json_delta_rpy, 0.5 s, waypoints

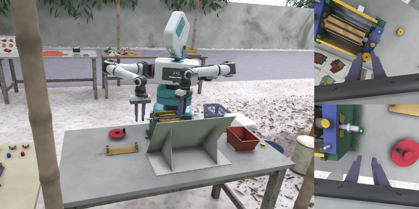R 440 -219 99, 0 0 -100, 36 -93 0, 30. L 464 48 172, 0 0 -100, -82 58 0, 24. Base. Camera 1764 -41 748, -93 -5 -37, -7 100 5

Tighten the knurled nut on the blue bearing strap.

{"right": {"position": {"x": -0.1, "y": 0.1, "z": 0.1}, "rotation": {"roll": -0.2, "pitch": -0.2, "yaw": -0.3}}, "left": {"position": {"x": 0.2, "y": -0.2, "z": -0.1}, "rotation": {"roll": 0.0, "pitch": 0.0, "yaw": -67.1}, "grip": 0.00}}
